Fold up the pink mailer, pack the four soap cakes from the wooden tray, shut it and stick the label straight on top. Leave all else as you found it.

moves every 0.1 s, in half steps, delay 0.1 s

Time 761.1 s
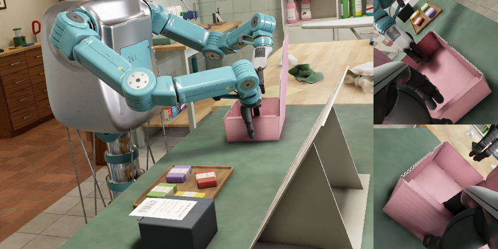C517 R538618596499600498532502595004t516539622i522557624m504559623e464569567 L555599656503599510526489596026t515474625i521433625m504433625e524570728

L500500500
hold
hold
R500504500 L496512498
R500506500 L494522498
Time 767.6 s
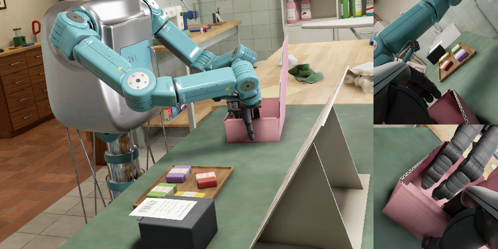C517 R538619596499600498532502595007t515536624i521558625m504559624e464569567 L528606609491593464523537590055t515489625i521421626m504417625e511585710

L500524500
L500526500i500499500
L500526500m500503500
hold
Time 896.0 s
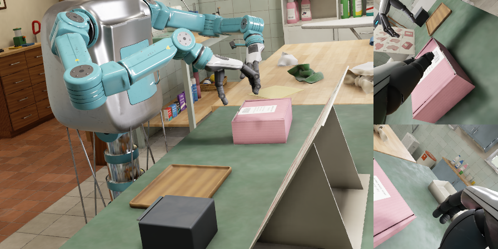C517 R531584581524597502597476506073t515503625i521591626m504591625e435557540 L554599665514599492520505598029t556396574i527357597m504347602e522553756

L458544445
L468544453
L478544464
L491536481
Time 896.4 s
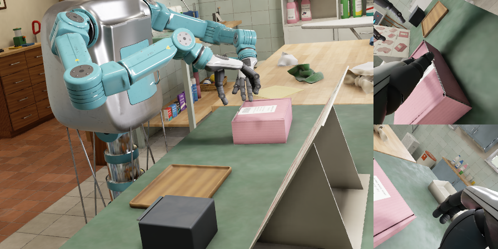C517 R531584581524597502597476506073t515503625i521591626m504591625e435557540 L546609654514599492519505598029t556396574i527357597m504347602e523559749

L496528494
L500518500
hold
L500490496m501501501
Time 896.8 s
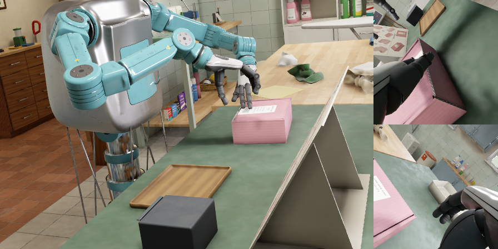C517 R531584581524597502597476506073t515503625i521591626m504591625e435557540 L545613652514599491519506598030t556396574i527357596m504346601e523562747

L497476488
L490478458e516494468
L481492437
L485512450
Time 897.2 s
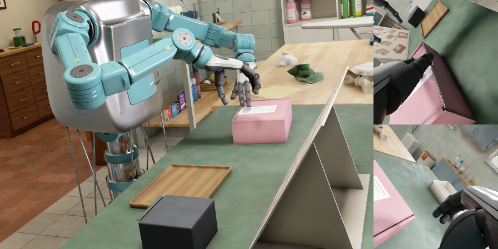C517 R531584581524597502597476506073t515503625i521591626m504591625e435557540 L543610647514599492519506598029t556396574i527357597m505347602e524561744

L495522481
L500520500
hold
L507492499m500501501
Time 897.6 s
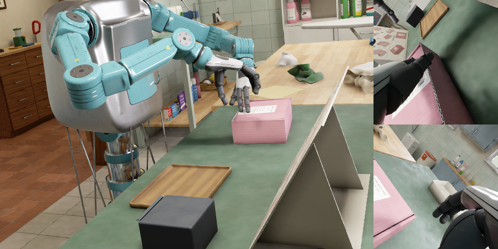C517 R531584582524597502597476506073t515503625i521591626m504591625e435557540 L542613642514599492519506598030t556396574i527357596m504345601e525564738

L518476495
L540478487
L563490481
L575498478
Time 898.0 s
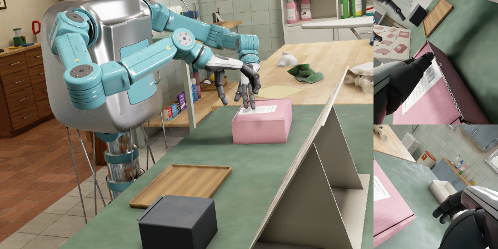C517 R531584581524597502597476506073t515503625i521591626m504591625e435557540 L548610641514599492519505598029t556396574i527357596m505347602e526562736

L570502478
L545512487
R500500500 L517522496
L502520501
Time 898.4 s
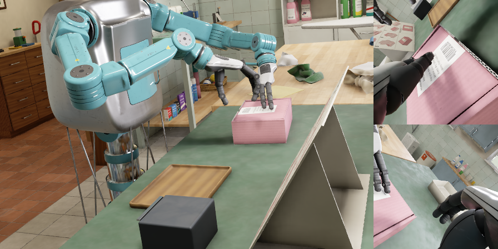C517 R531584581524597502597476506073t515503625i521591626m504591625e435557540 L560612637513599492519505598029t556396574i527357596m505347602e529562727

L499510502
L500494504i500501501m500501501
L503480512
L513480540i500500501m500501502
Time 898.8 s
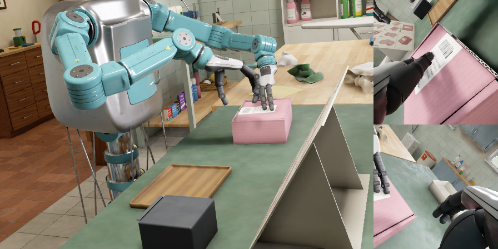C517 R531584581524597502597476506073t515503625i521591626m504591625e435557540 L560612638514599491519506598029t556396574i527357597m504346601e528562728

L518492564i500499500m500500501
L513512551
L505524519
L502522501
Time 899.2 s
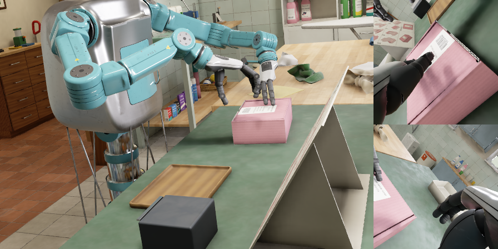C517 R531584582524597502597476506073t515503625i521591626m504591625e435557540 L563612648514599492519506598030t556396574i527356597m504346602e527561735

L501512498m500504503
Li500499499m500504503
L500502500503500499500i500499499m500502502e504492500
L500480500m500501501
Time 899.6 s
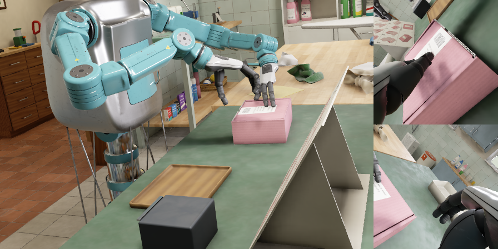C517 R531584581524597502597476506073t515503625i521591626m504591625e435557540 L563613647514599490519507598030t556396574i527355596m504346600e527563735

L499454506i500500499
L498440534m500501501
L496442564
L496450585i500499498
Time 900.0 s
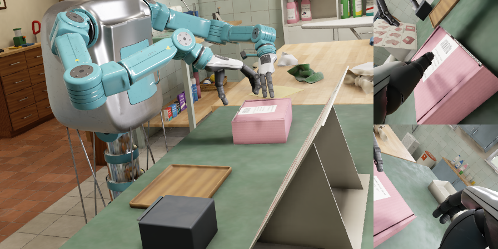C517 R531584581524597502597476506073t515503625i521591626m504591625e435557540 L563604652515599492519506598029t556396574i526357598m504347602e528558739

L494454593i500499498
L494454595i500499498m500499500
L494458589
L498474556
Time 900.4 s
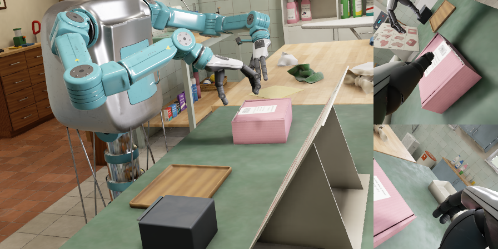C517 R531584581524597502597476506073t515503625i521591626m504591625e435557540 L561594671515599491519506598029t556396574i526359600m504346602e523552755

Lm500500499
L500500500m500499498
hold
Lm500499498
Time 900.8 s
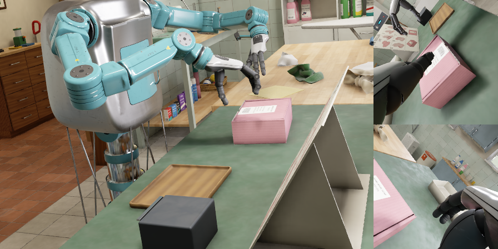C517 R531584581524597502597476506073t515503625i521591626m504591625e435557540 L561592676514599492519505598028t556396574i526359600m504348604e520550760

Lm500498497
hold
Lm500497497
hold
Lm500497496
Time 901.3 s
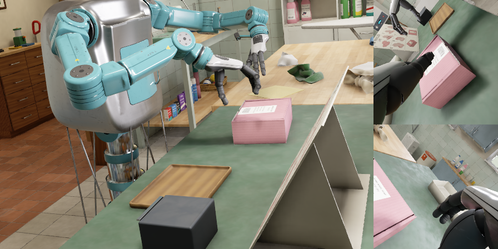C517 R531584581524597502597476506073t515503625i521591626m504591625e435557540 L561592676514599492519505598028t556396574i526359600m504348604e520550760

Lm500498497
Lm500500499
Lm500501501
hold
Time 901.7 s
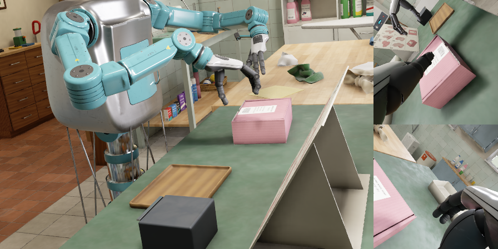C517 R531584581524597502597476506073t515503625i521591626m504591625e435557540 L561592676514599492519505598028t556396574i526359600m504346601e520550760

hold
hold
hold
hold
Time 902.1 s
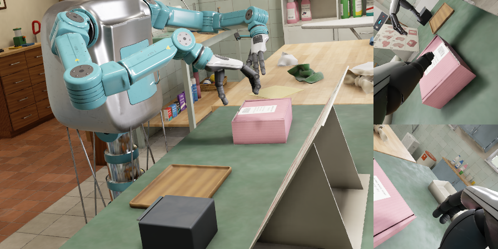C517 R531584581524597502597476506073t515503625i521591626m504591625e435557540 L561592676514599492519505598028t556396574i526359600m504347602e520550760

done
